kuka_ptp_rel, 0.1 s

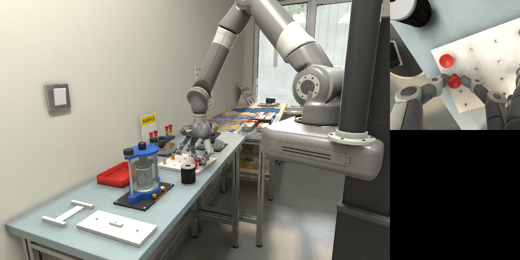R joints 12 35 17 121 -31 29 23, 516 24 896, 3 0 -100, 99 -12 3, 20, tips 0 -24 175, 30 119 162, 0 20 177, -30 120 161. Torso joints 827. Base. Camera -173 772 1257, 67 -71 -22, -73 -69 -3

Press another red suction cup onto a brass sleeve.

PTP_REL {A1 0.66, A2 -1.09, A3 0.72, A4 -0.08, A5 0.40, A6 1.40, A7 -1.13}
GRIP(5.1)
SET_index({index_x 0.0, index_y -3.7, index_z 3.1})
SET_ring({ring_x 0.0, ring_y -4.4, ring_z 3.7})
